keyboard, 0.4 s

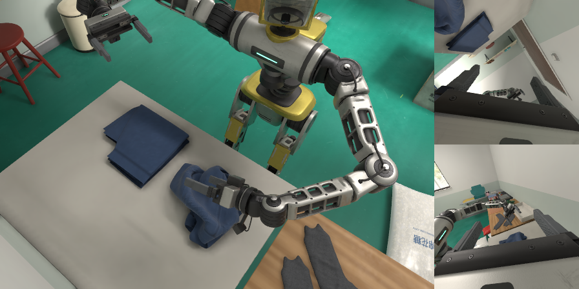R -218 545 678, 62 10 -78, -78 0 -63, 110. L -26 768 408, -83 25 50, -50 -73 -46, 110. Base. Camera 1052, 2 82 57, 100 -2 0

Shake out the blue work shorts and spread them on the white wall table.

L> a10 f65 w16 k23 e15 l12
